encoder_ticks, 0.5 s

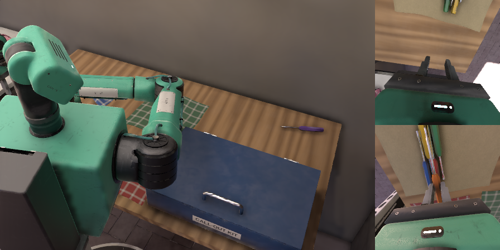R joints 77 -4 -87 99 -104 95 27, 405 167 82, 1 0 -100, 96 -27 1, 18. L joints 104 76 -103 111 93 -89 -70, 503 437 163, 0 0 -100, -96 27 0, 40. Torso joints 596. Base. Camera -495 -418 1041, 71 11 -69, 16 -99 1
2919,2001,1053,3171,870,3133,2359,18,3236,2908,871,3316,3111,1034,1249,40,596,0,0,2048

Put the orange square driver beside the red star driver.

2914,1950,1044,3122,859,3123,2362,9,3236,2907,871,3316,3111,1033,1250,40,596,0,0,2048
